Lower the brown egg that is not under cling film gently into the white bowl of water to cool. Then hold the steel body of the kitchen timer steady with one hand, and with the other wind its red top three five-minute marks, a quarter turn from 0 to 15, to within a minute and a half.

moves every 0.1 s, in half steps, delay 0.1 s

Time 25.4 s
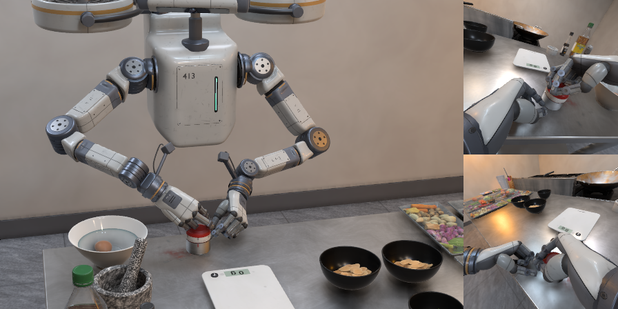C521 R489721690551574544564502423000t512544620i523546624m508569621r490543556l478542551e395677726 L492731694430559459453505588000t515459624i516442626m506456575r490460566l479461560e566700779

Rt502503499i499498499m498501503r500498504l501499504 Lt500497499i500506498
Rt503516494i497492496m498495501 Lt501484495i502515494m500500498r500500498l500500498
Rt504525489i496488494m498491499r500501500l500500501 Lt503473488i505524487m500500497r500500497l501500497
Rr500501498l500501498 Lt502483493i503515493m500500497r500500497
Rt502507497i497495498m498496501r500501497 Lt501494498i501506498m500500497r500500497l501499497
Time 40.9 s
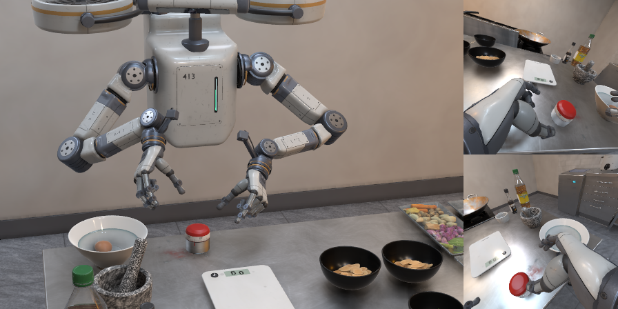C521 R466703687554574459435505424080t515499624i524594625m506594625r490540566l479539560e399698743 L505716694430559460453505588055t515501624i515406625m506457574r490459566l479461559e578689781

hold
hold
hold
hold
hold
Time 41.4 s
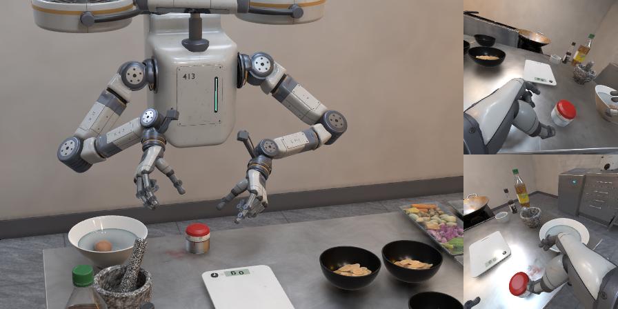C521 R466703687554574459435505424080t515499624i524594625m506594625r490540566l479539560e399698743 L505716694430559460453505588055t515501624i515406625m506457574r490459566l479461559e578689781

hold
hold
hold
hold
hold
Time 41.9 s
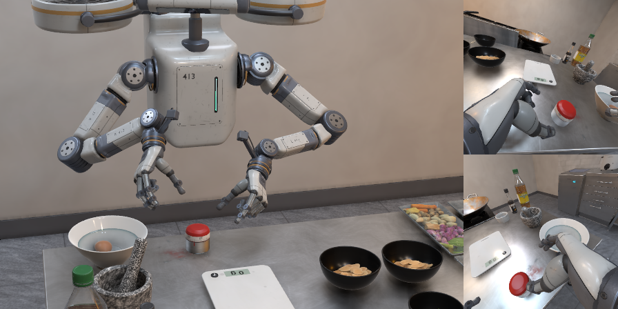C521 R466703687554574459435505424080t515499624i524594625m506594625r490540566l479539560e399698743 L505716694430559460453504588055t515501624i515406625m506457574r490459566l479461559e578689781

hold
hold
hold
hold
hold
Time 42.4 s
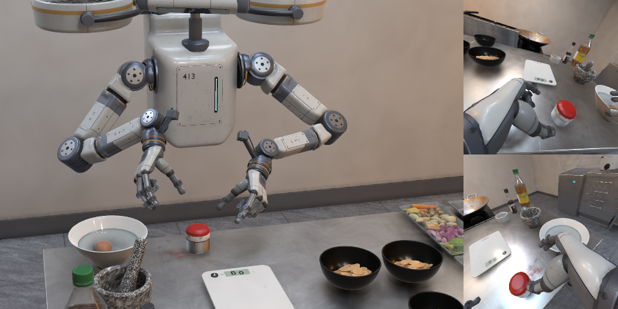C521 R466703687554574459435505424080t515499624i524594625m506594625r490540566l479539560e399698743 L505716694430559460453505588055t515501624i515406625m506457574r490459566l479461559e578689781

done
